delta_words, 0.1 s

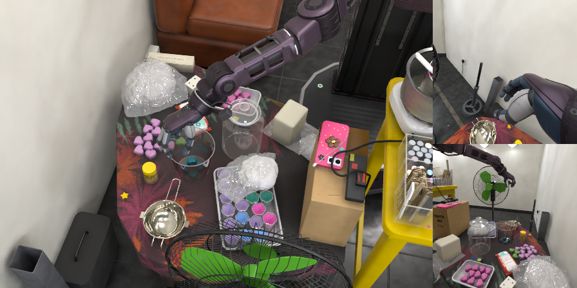R -89 971 651, -7 91 -40, -97 -15 -18, 25, tips 12 20 105, 20 58 105, 5 58 105, -9 34 56, -18 33 50. Camera 1719, 0 82 57, 100 0 0

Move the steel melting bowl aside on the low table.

R left 1 down 29 away 1 open 1t500500500i500500500m500500500l501500499
